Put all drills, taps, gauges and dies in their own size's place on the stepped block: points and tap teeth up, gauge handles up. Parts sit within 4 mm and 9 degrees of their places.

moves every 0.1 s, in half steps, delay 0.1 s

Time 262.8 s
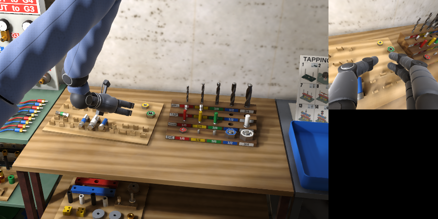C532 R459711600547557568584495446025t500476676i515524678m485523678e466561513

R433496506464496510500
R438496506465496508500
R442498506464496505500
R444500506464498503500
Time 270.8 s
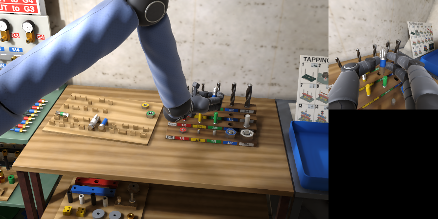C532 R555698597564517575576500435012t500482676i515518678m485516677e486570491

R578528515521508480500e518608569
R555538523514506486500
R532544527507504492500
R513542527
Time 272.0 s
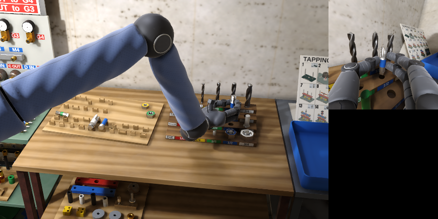C532 R573712605569499572572499431012t500482676i515518678m485516677e490599508

R496498500
hold
hold
hold
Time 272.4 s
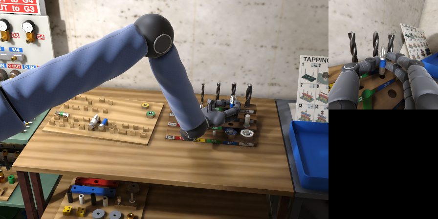C532 R572712606569499572572499431012t500482676i515518678m485516677e490599509

hold
hold
hold
R499500497
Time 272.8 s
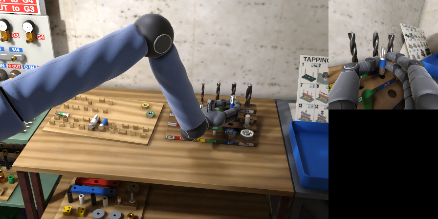C532 R572712605569499572572499431012t500482676i515518678m485516677e490599509

R500504496501500498500
R500508496
R497508497
R497506497
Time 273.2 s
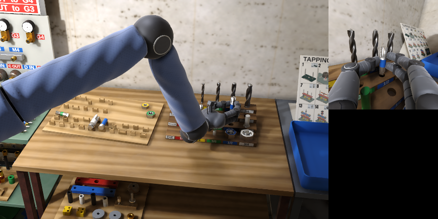C532 R573714605569498572572499431012t500482676i515518678m485516677e490600510

R499504497
R499504497
R499506497
R499502497
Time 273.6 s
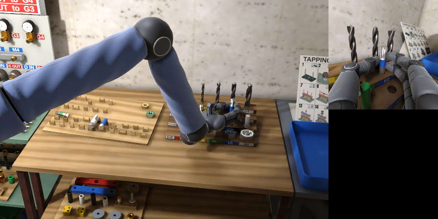C532 R572716605569498572572499431012t500482676i515518678m485516677e490602511

hold
hold
hold
hold
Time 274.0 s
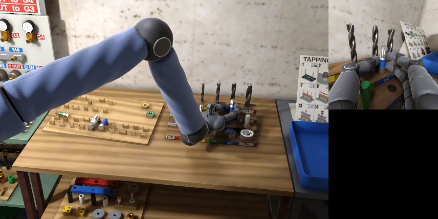C532 R573716605569498572572499431012t500482676i515518678m485516677e490603511

R498506499
R499512497
R499510497
hold
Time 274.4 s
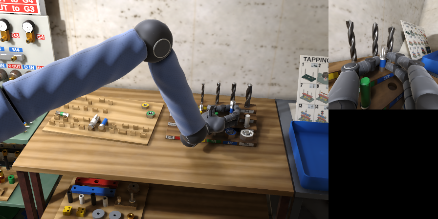C532 R573718605569498572572499431012t500482676i515518678m485516677e490604512

R496496499
hold
hold
R499496497
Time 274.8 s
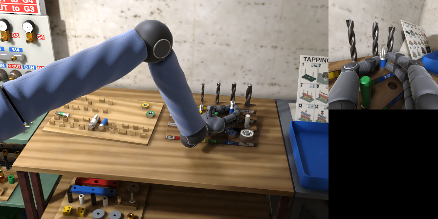C532 R573718605569498572572499431012t500482676i515518678m485516677e490605512

hold
R500496496e505516498
hold
hold
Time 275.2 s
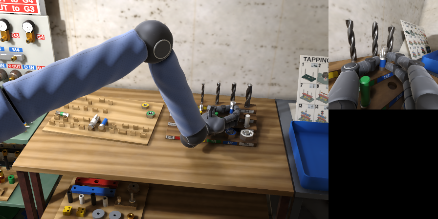C532 R573719605569498572572499431012t500482676i515518678m485516677e490605512

hold
Rt500514494i500487495m500489496
Rt500506498i500495498m500496498
Rt500499500i500501500m500501500
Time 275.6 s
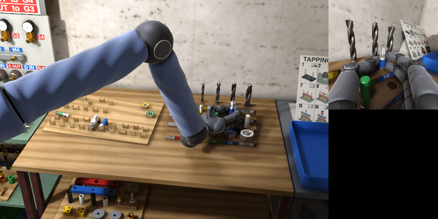C532 R573718605569498572572499431013t500482676i515518678m485516677e490605512

Rt500498500i500502500m500502500
Rt500497500i500503500m500503500
Rt500497500i500504500m500504500
hold
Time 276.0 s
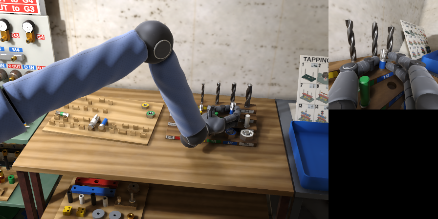C532 R573718605569498572572499431019t500478676i515521678m485518677e490605511

Rt500498499i500501500
R496496499t500499500
R487490489
R477484476
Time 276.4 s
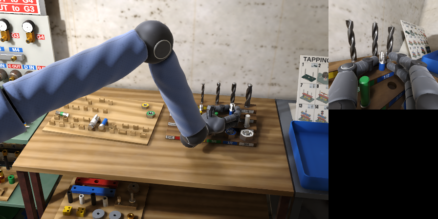C532 R572718605569498572572499431024t500476676i515523678m485521678e490605511

R475478471m500502500
R478480474i500501500
R487488484t500499500m500502500
hold
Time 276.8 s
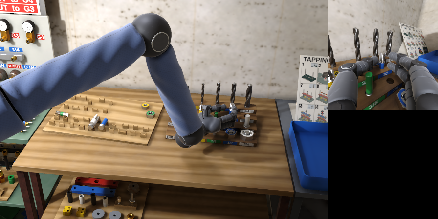C532 R568715599569499572572499431025t500476676i515523678m485523678e489600511

R498498499
hold
Rm500501500
hold
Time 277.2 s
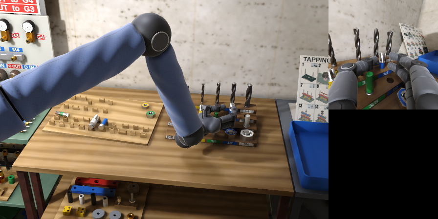C532 R568715600569498572572499431026t500475676i515524678m485523678e489600511

hold
hold
hold
R491484486t500498500i500502500m500502500
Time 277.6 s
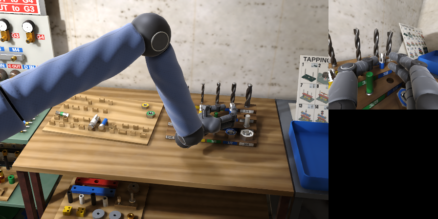C532 R567715599569498572572499431027t500475676i515524678m485524678e489600511

R480470473497498501500e500478489
R456462470493496506500e497458480
R431462473490494509500e491436473
R409470486484490513500e491430462
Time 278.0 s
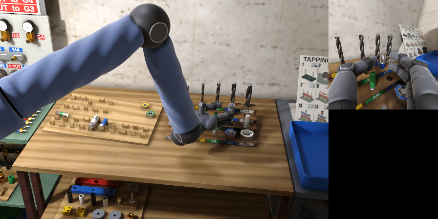C532 R561710595568503573573499432030t500473676i515526678m485526678e488592509

R397478499480488518500e494428448
R395484507479488520500e496432445
R392486508478486519500e494436444
R392488508476486519500
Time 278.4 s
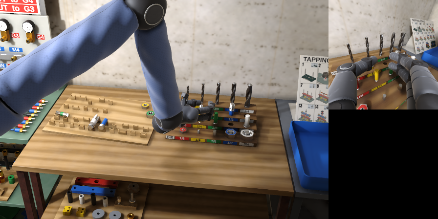C532 R539706595561521576578499438030t500473676i515526678m485526678e485575499

R392488508473488520500
R391490510471490519500
R392492508471492519500e480456473
R394494508469492518500e477462487
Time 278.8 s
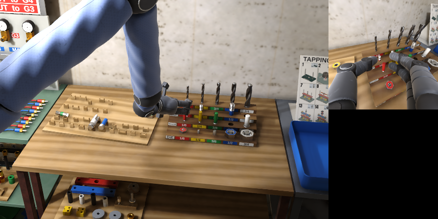C532 R516705597551542575583499444030t500473676i515526678m485526678e481562489

R393494510468492518500e471464504
R393496510465494514500e464468521
R394498508463496512500e464476533
R396500509463496512500e462482543
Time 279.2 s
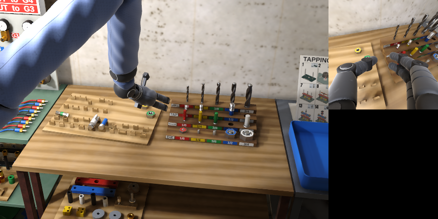C532 R494706599542564564586496449030t500473676i515526678m485526678e475553488

R402500509463498512500
R407504509462498509500
R408506510461498506500
R412508511462498505500
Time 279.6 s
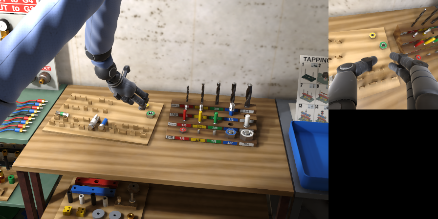C532 R473707600536581546587488453030t500473676i515526678m485526678e466548497

R415510510461498502500
R417510509461498500500
R420510508464498499500
R424510507464496499500e454536585
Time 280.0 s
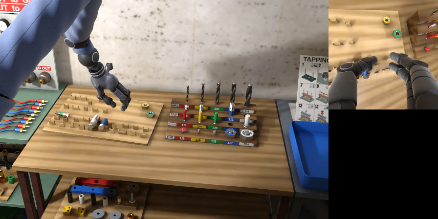C532 R454710602534591522588477459030t500473676i515526678m485526678e455550513

R429512507467496498500e462546582
R435510507469496497500e456546580
R435510507469496497500e461554579
R438510506471494497500e464560576
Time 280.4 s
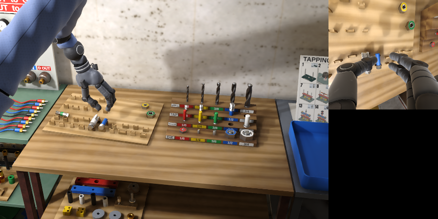C532 R439712604536593500588466468030t500473676i515526678m485526678e445556529

R445516504474494496500e453552572
R452520503478496496500
R463524501484498498500
R479528498490498498500
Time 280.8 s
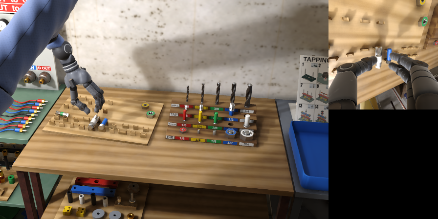C532 R428717605539591484588459478030t500473676i515526678m485526678e435565543

R493520497
hold
hold
hold
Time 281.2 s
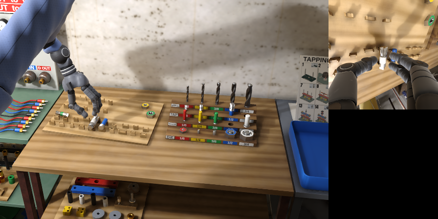C532 R426720605539590482588458480030t500473676i515526678m485526678e431568548

hold
hold
R501498498
hold
R501496496
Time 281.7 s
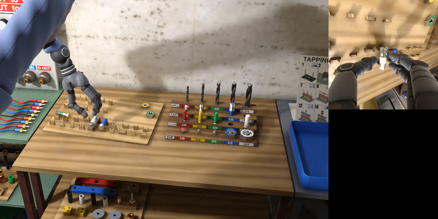C532 R426721605539590482588458480030t500473676i515526678m485526678e431568548

hold
hold
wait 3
R504508495499500502500
R509520493
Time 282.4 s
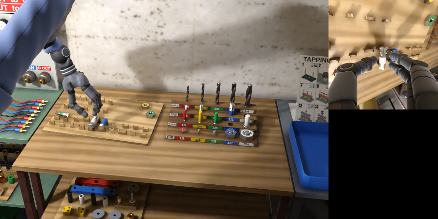C532 R426721605539590482588458480030t500473676i515526678m485526678e431568548

R513526494
R513524494
R511520494
R507514494
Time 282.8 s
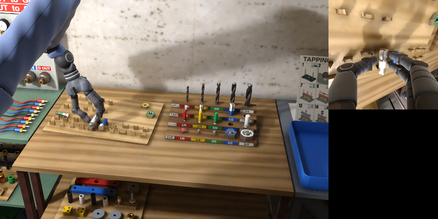C532 R429727605538590481589458480030t500473676i515526678m485526678e433572549

R503506497
hold
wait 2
Rt500504500i500495500m500496500
hold
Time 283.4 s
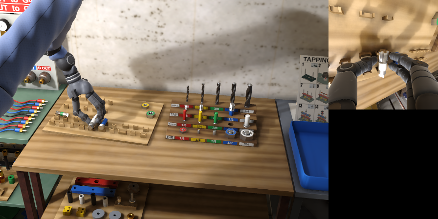C532 R430728604538590482589458480030t500473676i515526678m485526678e433573550

Rt500504500i500495500m500496500
Rt500499500i500495500m500496500
Ri500500499m500496500
Ri500501500m500496501
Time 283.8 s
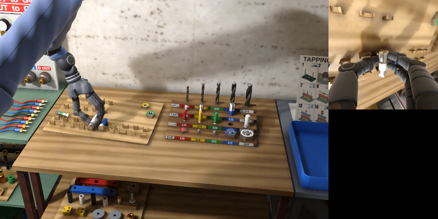C532 R430728604538590482589458480024t500475677i515521678m485521678e433573550

Rm500499500
Rt500508498i500493498m500496498
Rt500515495i500487496m500490496
Rt500520492i500483494m500485494
hold
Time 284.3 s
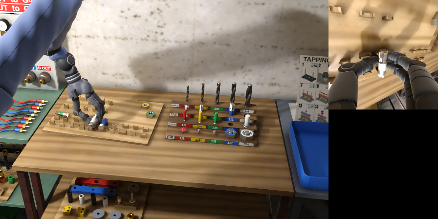C532 R430729604538590482589458480021t500476676i515520678m485519678e433573550

hold
R500478496t500519493
R501460496
R510438495506500500500
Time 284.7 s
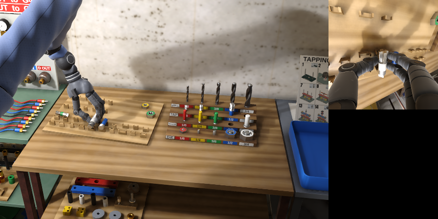C532 R430726604538590482589458480019t500477676i515520678m485518677e434573549

R524428494513500501500
R542440492521500502500e535448443
R557462490526500504500e526442439
R564472488531500503500e518438436
